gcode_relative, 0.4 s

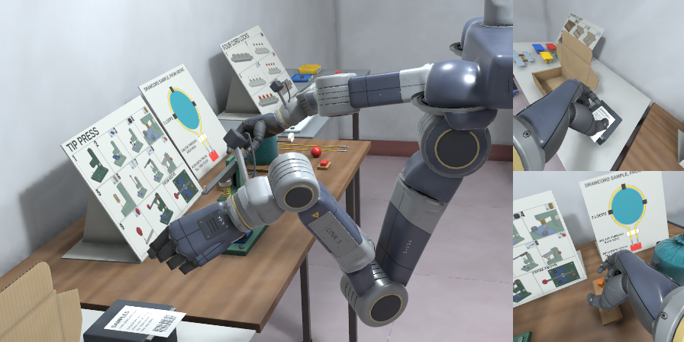R 700 -363 105, 37 64 -67, 87 -49 2, 32, tips 15 15 124, 15 79 125, 6 44 74, -10 40 66, -21 39 60. L 491 411 211, 72 -33 -62, -42 -91 0, 19, tips 15 -23 125, 15 -71 125, 6 -44 74, -10 -40 66, -22 -39 60. Base. Camera -61 1361 714, 36 -87 -33, -93 -36 -6

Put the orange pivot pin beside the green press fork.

T1 G91 G1 X10.8 Y-32.8 Z-24.1 A3.9 B-0.6 C-3.4 S32.3
T2 G91 G1 X0.0 Y-0.4 Z0.1 A0.0 B0.0 C0.0 S18.9
